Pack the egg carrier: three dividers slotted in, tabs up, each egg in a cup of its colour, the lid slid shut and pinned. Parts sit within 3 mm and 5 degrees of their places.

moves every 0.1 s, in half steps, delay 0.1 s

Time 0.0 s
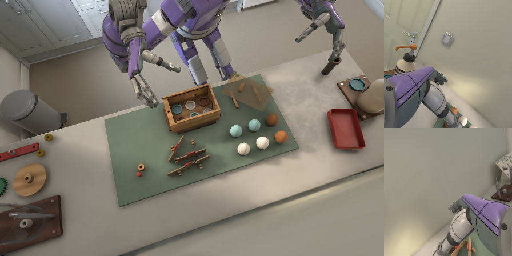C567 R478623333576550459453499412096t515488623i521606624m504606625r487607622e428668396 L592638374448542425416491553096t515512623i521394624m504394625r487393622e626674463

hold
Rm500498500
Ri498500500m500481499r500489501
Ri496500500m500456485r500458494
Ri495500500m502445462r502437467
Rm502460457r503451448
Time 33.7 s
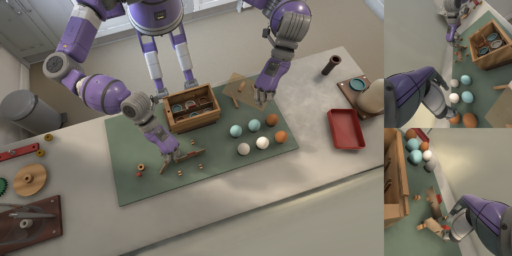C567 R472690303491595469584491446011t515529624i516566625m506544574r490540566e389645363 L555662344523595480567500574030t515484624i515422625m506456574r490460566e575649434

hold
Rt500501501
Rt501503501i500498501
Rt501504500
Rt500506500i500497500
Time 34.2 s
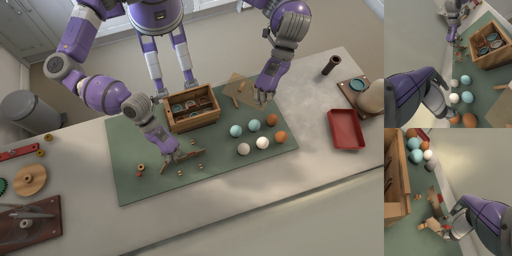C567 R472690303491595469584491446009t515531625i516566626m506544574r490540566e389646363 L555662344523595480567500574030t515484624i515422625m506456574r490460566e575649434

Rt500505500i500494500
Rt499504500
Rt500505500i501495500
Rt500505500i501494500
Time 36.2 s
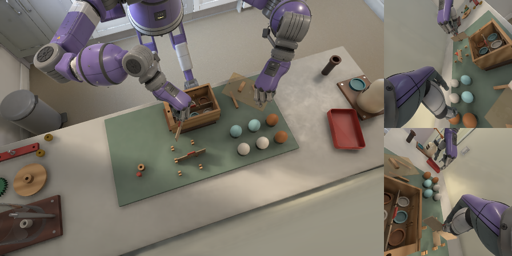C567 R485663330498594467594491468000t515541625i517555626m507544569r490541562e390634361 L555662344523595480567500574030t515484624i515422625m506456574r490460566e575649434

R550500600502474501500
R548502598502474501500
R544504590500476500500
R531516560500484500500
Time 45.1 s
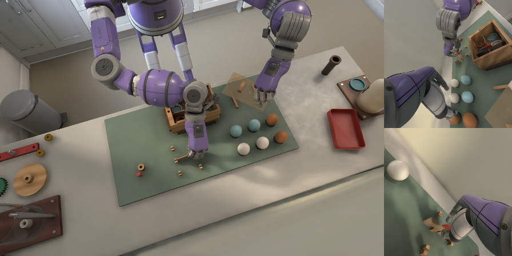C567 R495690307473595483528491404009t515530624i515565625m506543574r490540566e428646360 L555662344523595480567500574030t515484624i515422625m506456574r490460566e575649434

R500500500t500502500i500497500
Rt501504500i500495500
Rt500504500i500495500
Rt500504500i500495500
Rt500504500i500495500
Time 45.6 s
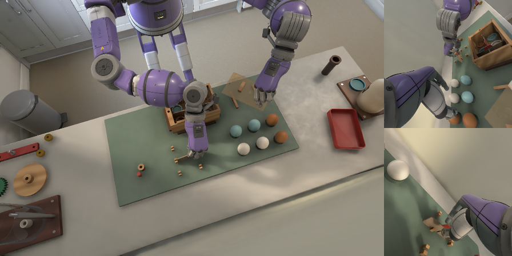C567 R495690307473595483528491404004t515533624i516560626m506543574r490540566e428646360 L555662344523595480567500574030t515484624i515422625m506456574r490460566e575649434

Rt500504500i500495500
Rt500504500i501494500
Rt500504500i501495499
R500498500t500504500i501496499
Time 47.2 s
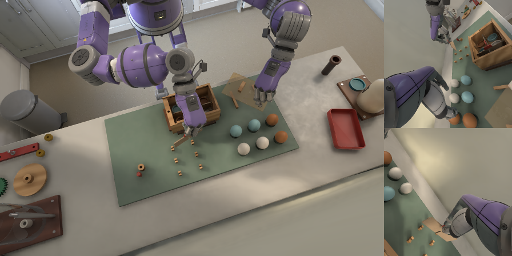C567 R493663317478595476552490415000t515538625i516552626m506544569r490541561e416633358 L555662344523595480567500574030t515484624i515422625m506456574r490460566e575649434

R487502553502460501500
R487500553502460501500
R489500553502460501500
R489500553500460500500
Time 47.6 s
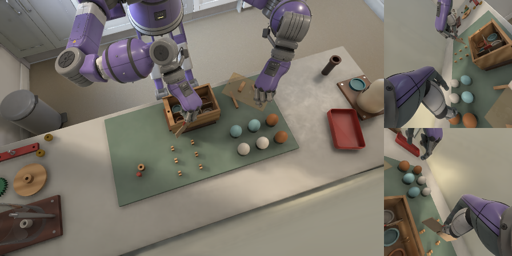C567 R490663328486595471575491434000t515538625i516552626m506544569r490541561e405635358 L555662344523595480567500574030t515484624i515422625m506456574r490460566e575649434

R490500551500460500500e453500508
R488500551502460501500
R487500553502460501500
R487500553502460501500
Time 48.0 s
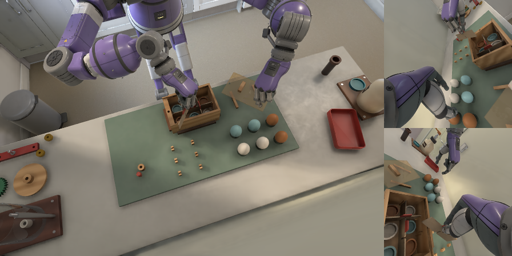C567 R488663340495594468591491459000t515538625i516552626m506544569r490541561e395636360 L555662344523595480567500574030t515484624i515422625m506456574r490460566e575649434

R488500551500462500500
R490504545500466500500
R493518534502476501500
R497528516502488501500
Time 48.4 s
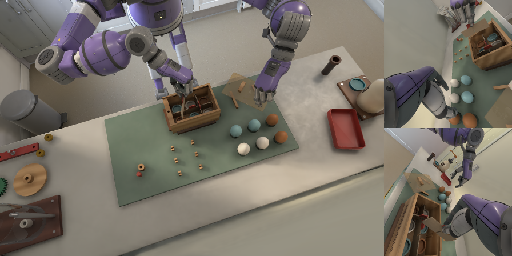C567 R486663350504594467599491486000t515538625i516552626m506544569r490541561e388637362 L555662344523595480567500574030t515484624i515422625m506456574r490460566e575649434

R498522506502494501500
hold
hold
hold
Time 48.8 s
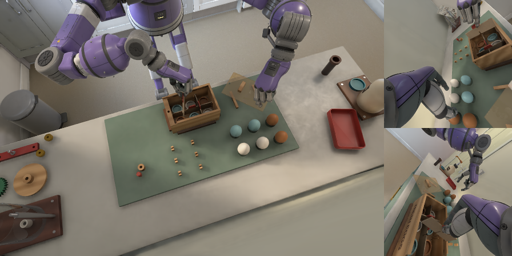C567 R486667353506595469599491493000t515538625i516552626m506544569r490541561e386639363 L555662344523595480567500574030t515484624i515422625m506456574r490460566e575649434

hold
R502514501499502497500
R502528501497500497500
R499530502497492497500
R497524501499484497500
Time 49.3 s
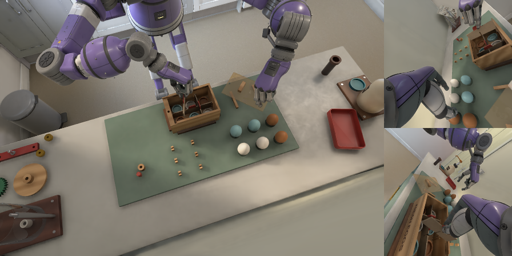C567 R486670353507594468599490492000t515538625i516552626m506544569r490541561e386641364 L555662344523595480567500574030t515484624i515422625m506456574r490460566e575649434

R496518499500476500500
R496510499500472500500e484492505
R494506498500470500500
R494506498500472500500
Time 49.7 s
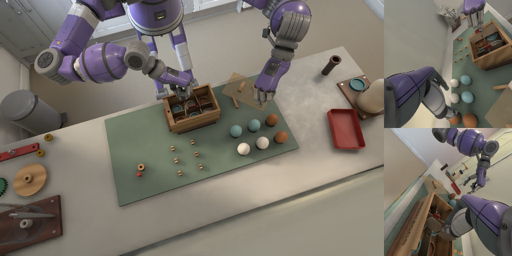C567 R485674353513594469599489509000t515538625i516552626m506544569r490541561e382642365 L555662344523595480567500574030t515484624i515422625m506456574r490460566e575649434

R498514499500480500500
R500524500
R500526500
R500522500
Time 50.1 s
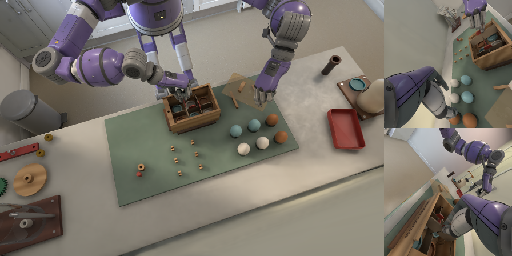C567 R485677353517594471597489523000t515538625i516552626m506544569r490541561e381643366 L555662344523595480567500574030t515484624i515422625m506456574r490460566e575649434

R500522500
R500522500
R498518499
hold
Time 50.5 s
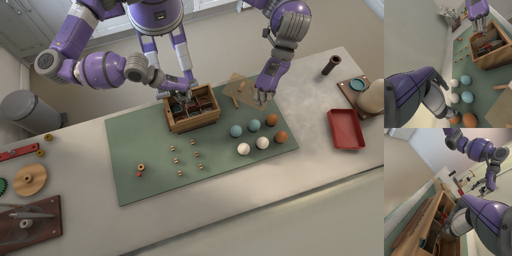C567 R485681353517594471597489523000t515538625i516552626m506544569r490541561e381646367 L555662344523595480567500574030t515484624i515422625m506456574r490460566e575649434

R501502498
hold
hold
hold
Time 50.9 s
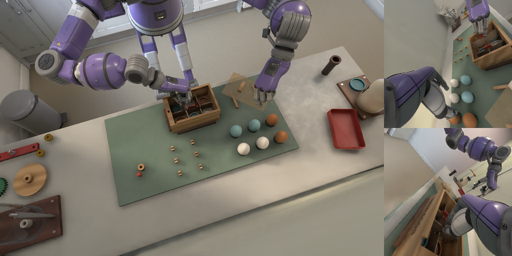C567 R485682353517594471597489523000t515538625i516552626m506544569r490541561e381646367 L555662344523595480567500574030t515484624i515422625m506456574r490460566e575649434

R500504500t502511496i502491497m500500499r500501499
R501510498t503518493i503484494m500500498r500501498
R501516498t503521491i504480491m500500497r500501498
R501518498t502520492i502479491m500500497r500501497
R500520500m500500497
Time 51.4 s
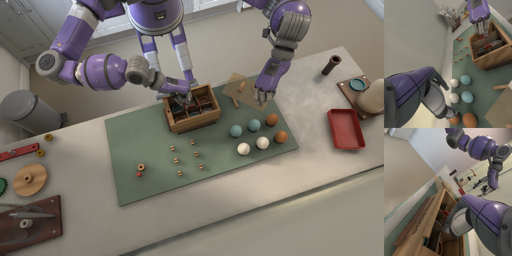C567 R485684353517594471597489522000t516540624i518552626m506544567r490542559e381647367 L555662344523595480567500574030t515484624i515422625m506456574r490460566e575649434

R498522499r500501498
R498520499m500501498r500501498
R501516498
R501510498
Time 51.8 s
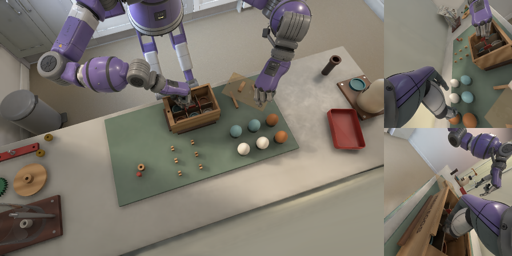C567 R485688353517594471597489522000t515540624i517552626m506544564r490543557e380649368 L555662344523595480567500574030t515484624i515422625m506456574r490460566e575649434

hold
hold
Rt503515494i502485494 L496504494501498503500
R500504500t501505498i500495498 L490508491506496508500
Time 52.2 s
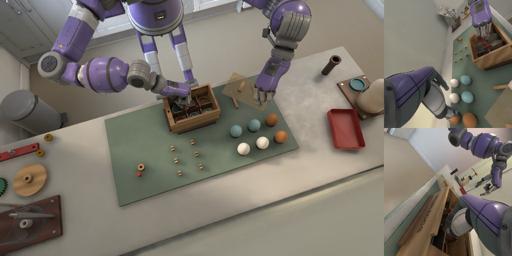C567 R485688353518594470597489522000t515540624i517552626m506545563r490543556e380649368 L555662344523595480567500574030t515484624i515422625m506456574r490460566e575649434

Rt500499500i500501500 L484514484510492516500
R500502500i500501500 L480518479513488523500
Rt500498500i500501500 L474522475517486526500
R501498498t500498500i500502500 L473524472519486527500
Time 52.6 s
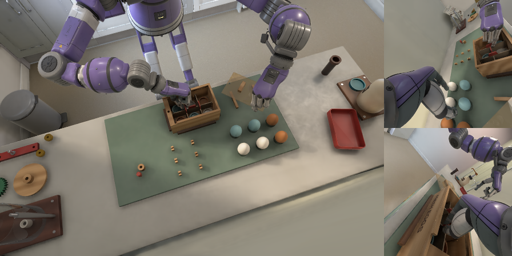C567 R485688353517594471597489522000t515538624i517554626m506545563r490543556e381649368 L551665341510599489561502579030t515484624i515422625m506456574r490460566e572650429

R500486500t500494500i499507500m500500502r500499502 L473524474518486529500
R500470500t501492500i499509499m500499505r500499505 L474524475516486528500
R500446500t501494500i499507499m500499504r500499505 L474524475516486528500
R494428494500502500500t500499501i499503500m500498505r500499505 L473526474516486528500
